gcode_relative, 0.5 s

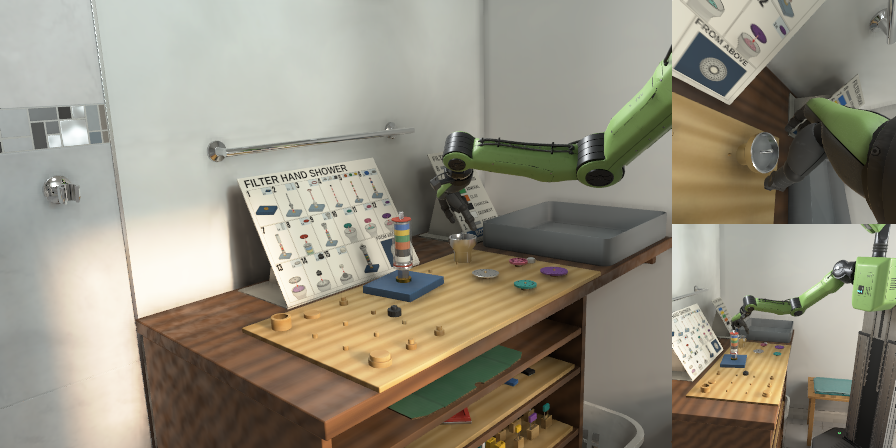R 433 -596 110, -37 -16 -91, 40 -91 0, 54, tips 15 -1 125, 15 94 126, 6 43 74, -10 40 66. Base. Camera 610 853 427, 9 -97 -21, -100 -8 -6

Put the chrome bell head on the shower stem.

G91 G1 X-0.8 Y-0.7 Z-34.9 A0.1 B0.0 C5.2 S54.4
